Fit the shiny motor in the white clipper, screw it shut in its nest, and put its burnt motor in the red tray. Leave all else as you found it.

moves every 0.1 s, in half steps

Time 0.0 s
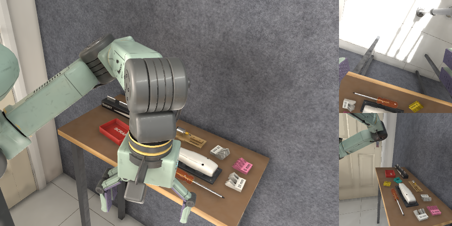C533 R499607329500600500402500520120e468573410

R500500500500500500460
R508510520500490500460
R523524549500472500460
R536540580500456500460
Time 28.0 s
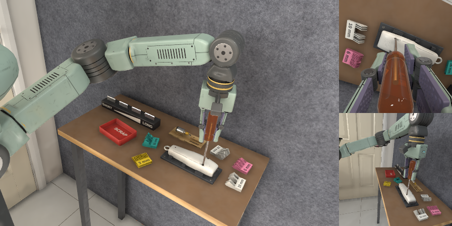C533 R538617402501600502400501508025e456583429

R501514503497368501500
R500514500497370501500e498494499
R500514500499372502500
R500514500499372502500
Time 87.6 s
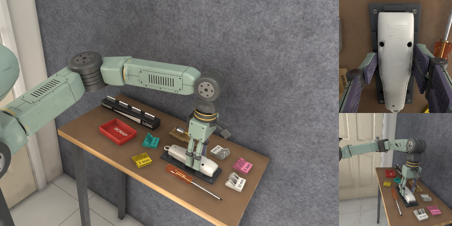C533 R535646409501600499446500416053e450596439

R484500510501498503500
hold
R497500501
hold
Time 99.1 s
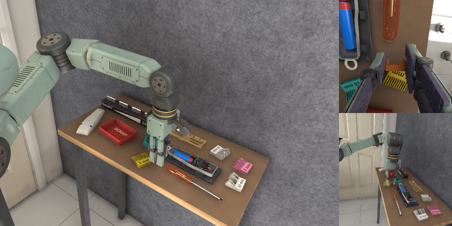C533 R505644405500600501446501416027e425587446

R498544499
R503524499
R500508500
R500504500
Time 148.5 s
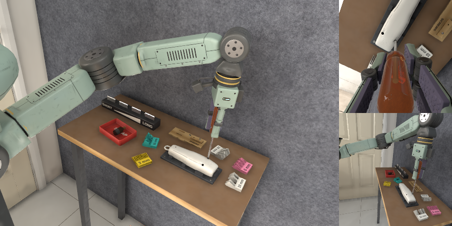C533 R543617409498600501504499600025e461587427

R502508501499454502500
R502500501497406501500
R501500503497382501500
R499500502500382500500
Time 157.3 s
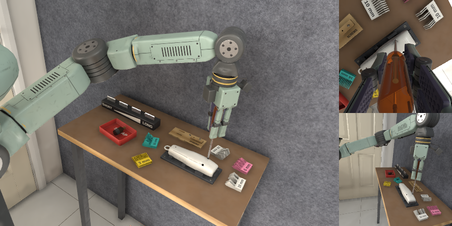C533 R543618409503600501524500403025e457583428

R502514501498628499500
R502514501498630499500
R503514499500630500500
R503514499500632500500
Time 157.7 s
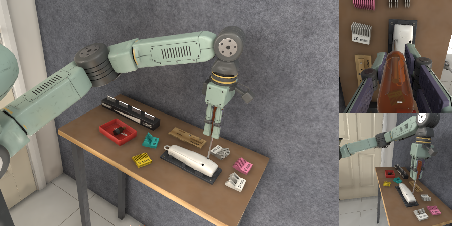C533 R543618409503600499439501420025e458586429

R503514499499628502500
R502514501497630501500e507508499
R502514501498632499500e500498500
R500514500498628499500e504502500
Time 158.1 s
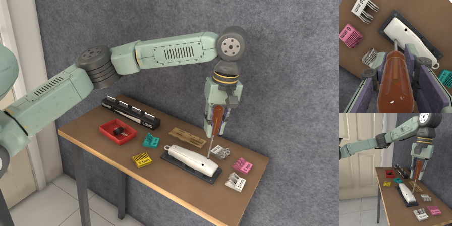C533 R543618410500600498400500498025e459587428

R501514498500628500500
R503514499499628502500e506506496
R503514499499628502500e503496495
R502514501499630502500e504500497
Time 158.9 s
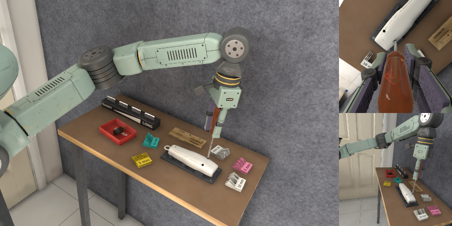C533 R543618409498600500486499599025e461587427

hold
R500506500497456501500
R500500500497408501500
R500500500498382499500
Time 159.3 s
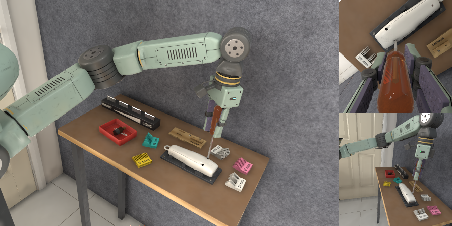C533 R543618409498600499457500590025e461586427

R500500500500382500500
R500500500500380500500
R500500500500380500500
R500500500500382500500
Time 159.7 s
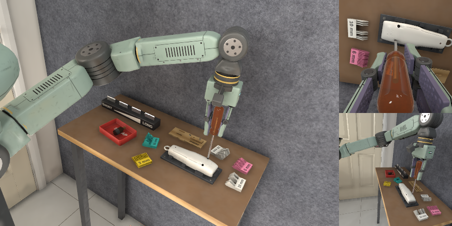C533 R543618409499600498404500528025e459584427

R500500500500382500500
R500500500498384499500
R500500500498380499500
R500498500500382500500
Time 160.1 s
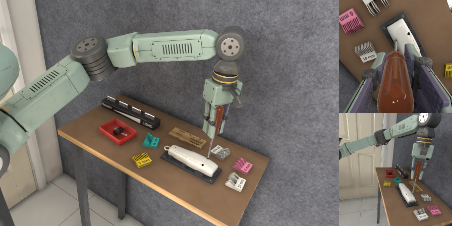C533 R543618409501600498415500447025e456580428

R501500498500380500500
R500500500500380500500
R500500500498382499500e498494499
R502500501498380499500
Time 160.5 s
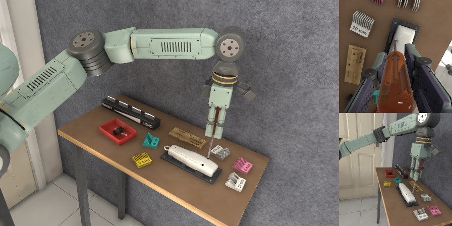C533 R543618409502600499483500401025e455577427

R502500501500380500500e500494496
R501500498501382498500e503502499
R501500498501380498500
R500500500499382497500e501496498
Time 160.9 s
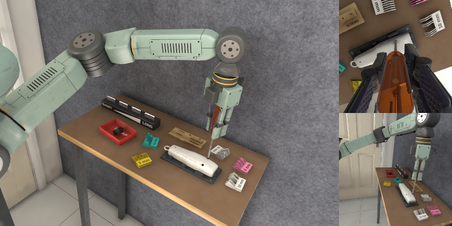C533 R543618409502600502564500423025e455576426

R502500501498382499500e505502498
R502500501500380500500
R500500500500380500500
R500500500501380498500e504498496
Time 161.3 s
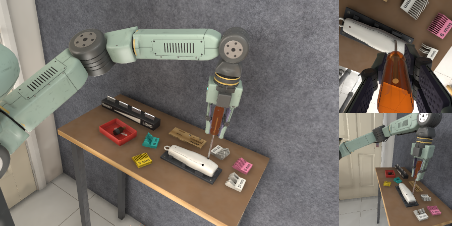C533 R543617409500600503600500497025e456575424

R500502500501392498500
R500508500500436500500e505510503
R500512500500492500500
R500514500500556500500
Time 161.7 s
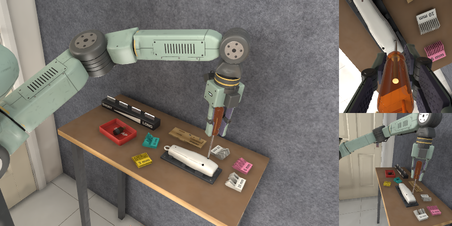C533 R543618409499600503591499541025e457576424

R502514501500600500500
R502514501499622502500
R502514501499628502500
R501514503498630499500
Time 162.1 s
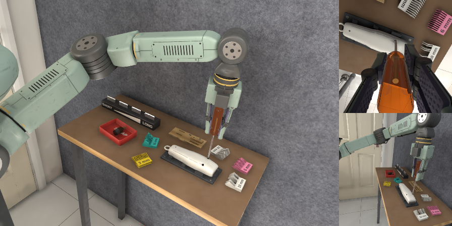C533 R543618409501600503594500467025e457579426

R501514503498630499500
R502514501498630499500
R503514499500632500500e500516509
R502514501500632500500
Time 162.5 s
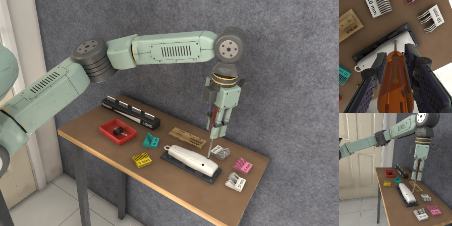C533 R543618409503600502533501406025e457582428

R502514501498630499500
R502514501498630499500
R503514499500630500500
R503514499500628500500
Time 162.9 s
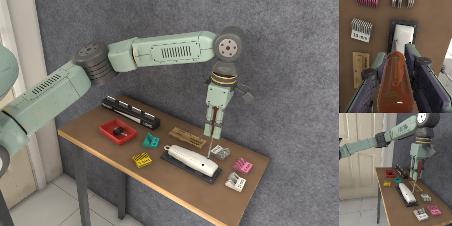C533 R543618409503600499447501415025e458585429

R503514499499630502500
R502514501497628501500
R502514501497628501500e503504499
R500514500497630501500e503502499
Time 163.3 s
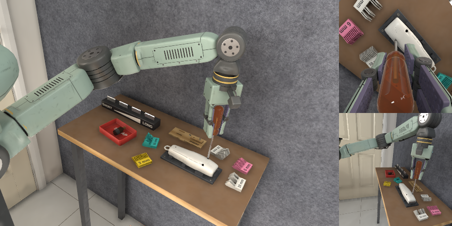C533 R543618410501600498401500488025e459587428

R501514498500630500500
R501514498499628502500
R503514499499632502500e504498496
R502514501499632502500e502496496
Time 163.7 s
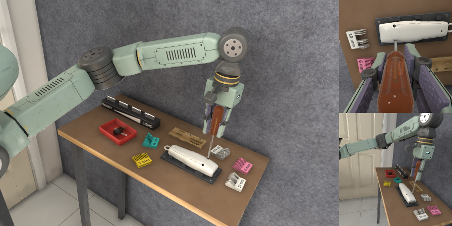C533 R543618409498600499429500570025e461587427

R500514500499622502500
R500514500499582502500
hold
hold
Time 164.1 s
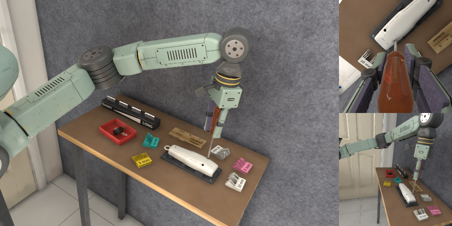C533 R543618409498600500477499597025e461587427

hold
R500506500497456501500
R500500500497408501500
R500500500498386499500
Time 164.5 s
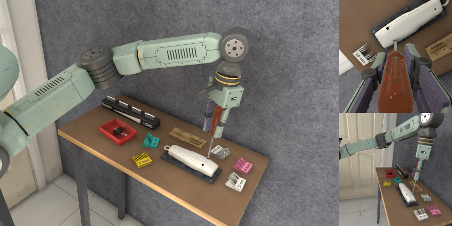C533 R543618409498600499449500586025e460586427

R500500500500384500500
R500500500500384500500
R500500500500382500500
R500500500498380499500
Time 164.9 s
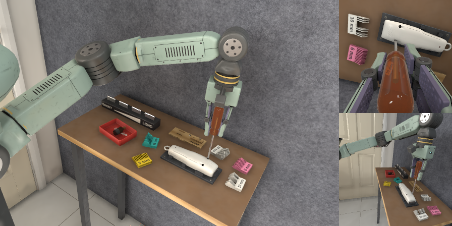C533 R543618409500600498402500519025e458583427

R500500500498382499500
R500500500498380499500
R501498498500380500500
R501498498500382500500
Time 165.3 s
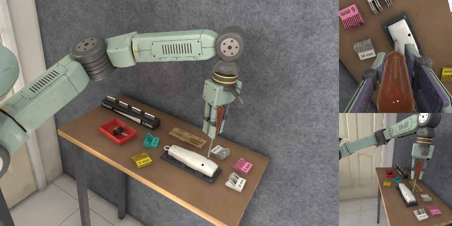C533 R543618409502600498420500440025e456580427

R500500500498380499500
R500500500498380499500
R502500501498382499500e498496499
R501500498500384500500
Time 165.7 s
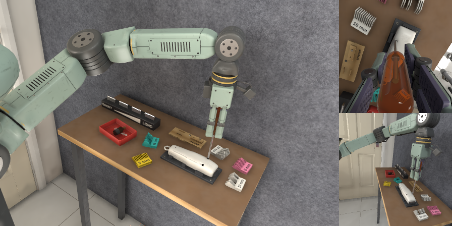C533 R543618409503600500493500400025e455577426

R500500500500382500500e503500499
R500500500498382499500e504500500
R500502500498378499500
R500500500500382500500e506500496
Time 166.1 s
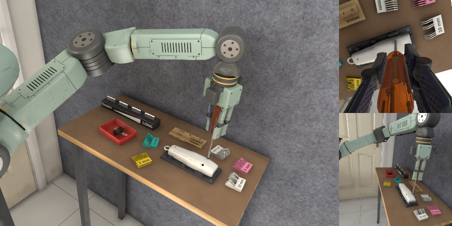C533 R543618409502600501570500429025e455576426

R501500498500384500500e509504495
R502502501500382500500
R502500501500380500500
R500500500501380498500e505500498
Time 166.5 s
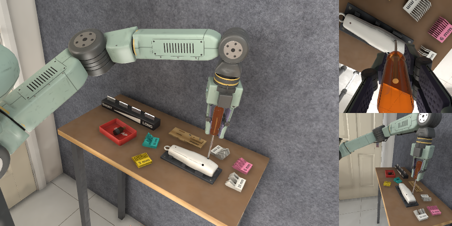C533 R543618409500600502600500505025e456575424

R500500500501390498500
R500508500500436500500
R500512500500492500500
R500514500500556500500
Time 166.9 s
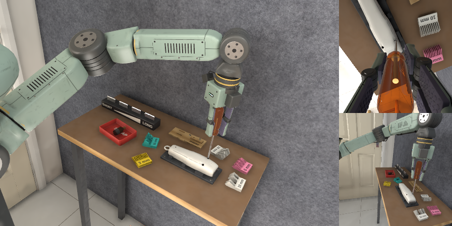C533 R543618409499600503587499549025e457575424

R502514501500600500500
R502514501499624502500
R502514501499630502500
R502514501498630499500
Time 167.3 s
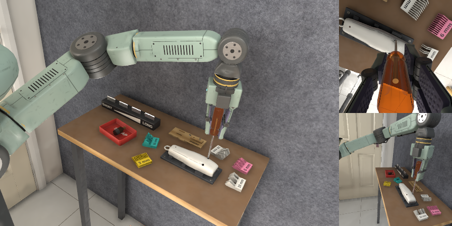C533 R543618409501600504597500475025e457578426

R501514503498630499500
R502514501498632499500
R502514501500632500500
R502514501500630500500
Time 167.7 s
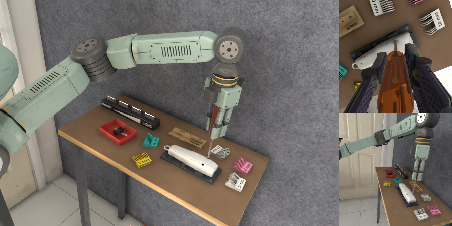C533 R543618409503600502541501409025e457582428

R502514501498630499500
R502514501497630501500
R503514499497630501500
R503514499500632500500
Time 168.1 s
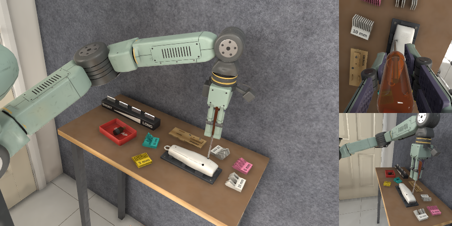C533 R543618410503600499454501411025e458586429

R501514498498628499500
R503514499497630501500
R503514499497630501500e505504498
R501514498499630502500e502496496
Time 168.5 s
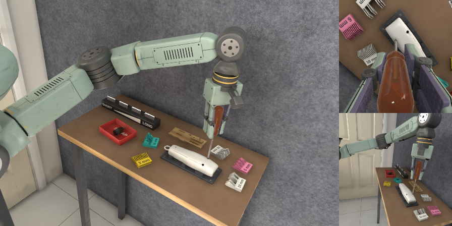C533 R543618410501600498402500479025e459587428

R501514498498632499500e507504499
R501514498497628501500
R503514499497630501500e508506497
R501514498499630502500e502498496
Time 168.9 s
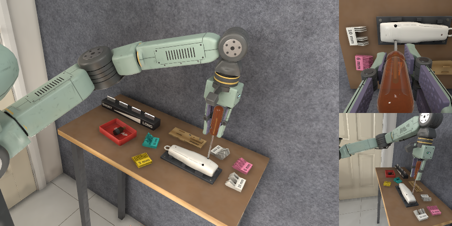C533 R543618410499600499423500564025e460587428

R501514498499620502500
R501514498499582502500
hold
R500514500
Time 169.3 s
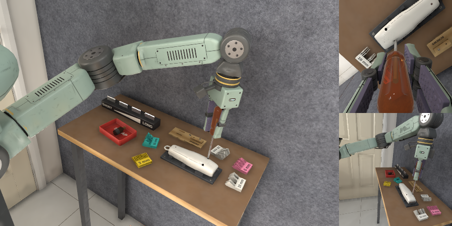C533 R543618409498600500469499595025e461587427

hold
R500512500497496501500
R500506500497454501500
R500500500497408501500
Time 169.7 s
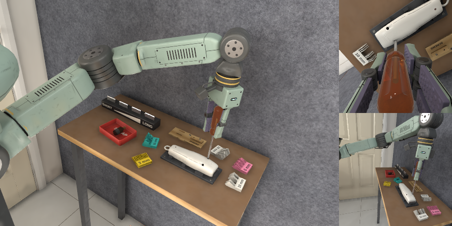C533 R543618409498600499449500586025e461586427

R500500500497384501500
R500500500498378499500
R500500500500376500500
R500500500500378500500
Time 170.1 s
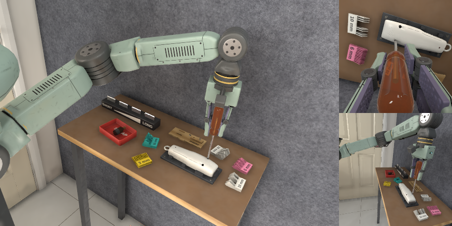C533 R543618409499600498402500517025e459584427

R500500500500376500500
R500500500498378499500
R500500500498376499500
R501500498500378500500
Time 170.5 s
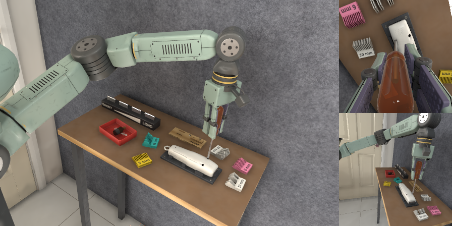C533 R543618410502600498423500436025e456581428

R501500498500378500500
R501500498498376499500
R500500500498376499500e496490500
R500500500498376499500
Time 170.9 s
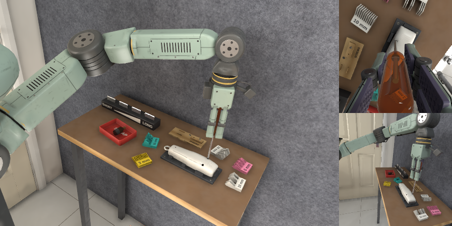C533 R543618409502600500500500400025e455577426

R501500498500374500500e503504499
R501500498501384498500
R502508501500434500500e503510504
R502514501498490499500
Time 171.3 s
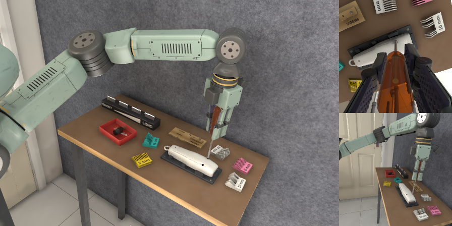C533 R543618409502600502559500419025e455577426

R502516501498546499500
R502516501498582499500
R502516501498600499500
R502516501498600499500
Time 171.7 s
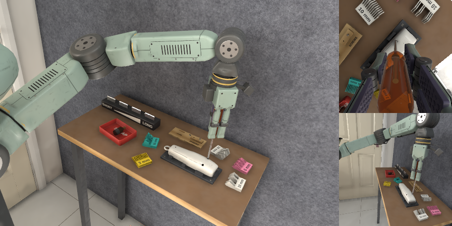C533 R543618409503600501508500400025e456580427

R502516501498566499500
R502516501498530499500
hold
hold
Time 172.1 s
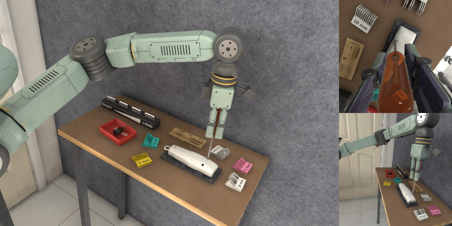C533 R543618409503600500488501401025e456581428

R502516501498518499500
R502516501498534499500
R502516501497540501500
R502516501497540501500
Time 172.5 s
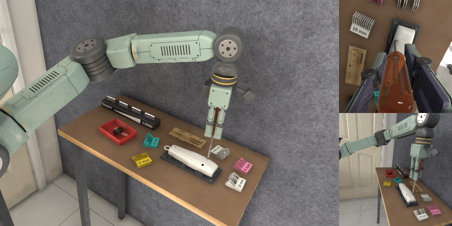C533 R543618409503600499468500405025e456582428

R503516499500542500500
R503516499500544500500
R502516501497544501500
R502516501497542501500
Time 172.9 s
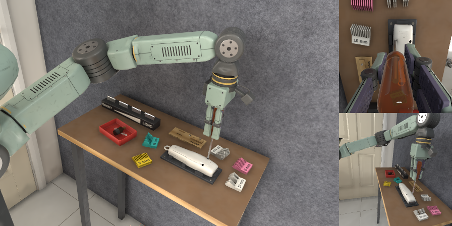C533 R543618409502600499443500418025e457583428

R502516501498542499500
R502516501498542499500
R502516501498542499500
R502516501497544501500
